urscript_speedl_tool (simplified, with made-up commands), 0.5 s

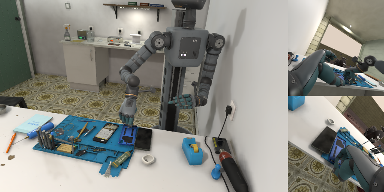R -37 553 797, 0 100 0, -18 0 -98, 0, tips 17 39 106, 19 51 108, 6 45 64, -10 42 57, -22 41 51. L 171 442 874, -97 14 -20, -8 60 80, 84, tips 15 2 125, 21 -96 125, 4 -96 125, -12 -97 122, -28 -97 106. Camera 558, 2 43 90, 100 -5 0

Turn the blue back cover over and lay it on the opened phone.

right: speedl(in_tool([-0.005, -0.068, 0.002, 0.00, 0.00, 0.00]), a=5)
right: rq_move(255)
right: set_thumb([0.001, 0.003, -0.002])
right: set_index([0.000, -0.002, -0.001])
right: set_middle([0.000, 0.000, -0.002])
right: set_ring([0.000, 0.000, 0.000])
right: set_little([-0.001, 0.001, -0.003])
left: speedl(in_tool([0.000, 0.000, 0.000, 0.00, 0.00, 0.00]), a=5)
left: rq_move(33)
left: set_thumb([0.000, 0.000, 0.000])
left: set_index([0.000, 0.000, 0.000])
left: set_middle([0.000, 0.000, 0.000])
left: set_ring([0.000, 0.000, 0.000])
left: set_little([0.000, 0.000, 0.000])
